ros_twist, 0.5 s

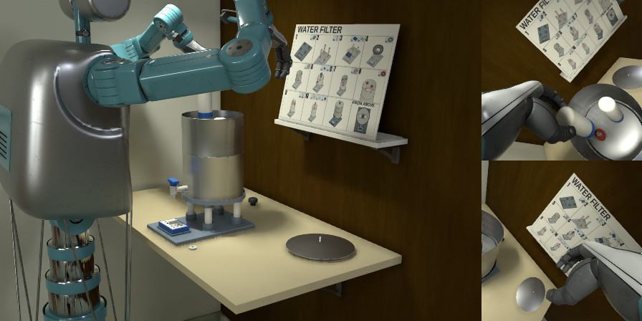R 490 -240 497, -1 0 -100, 99 17 -1, 47, tips 15 16 125, 24 77 125, 6 78 125. L 455 64 445, 1 0 -100, -99 15 -1, 36, tips 15 -21 124, 24 -72 126, 7 -72 126. Base. Camera -395 -1467 618, 53 82 -23, 84 -54 1

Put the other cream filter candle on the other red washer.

right_twist: {linear: {x: 0.000, y: 0.000, z: 0.000}, angular: {x: 0.00, y: 0.00, z: 0.00}}
right_gripper: {position: 0.047}
right_thumb: {thumb_x: 0.000, thumb_y: 0.000, thumb_z: 0.000}
right_index: {index_x: 0.000, index_y: 0.000, index_z: 0.000}
right_middle: {middle_x: 0.000, middle_y: 0.000, middle_z: 0.000}
left_twist: {linear: {x: -0.001, y: 0.000, z: -0.040}, angular: {x: 0.00, y: 0.00, z: 0.00}}
left_gripper: {position: 0.021}
left_thumb: {thumb_x: 0.000, thumb_y: 0.000, thumb_z: 0.000}
left_index: {index_x: 0.000, index_y: 0.000, index_z: 0.000}
left_middle: {middle_x: 0.000, middle_y: 0.000, middle_z: 0.000}
cmd_vel: {linear: {x: 0.000, y: 0.000}, angular: {z: 0.000}}
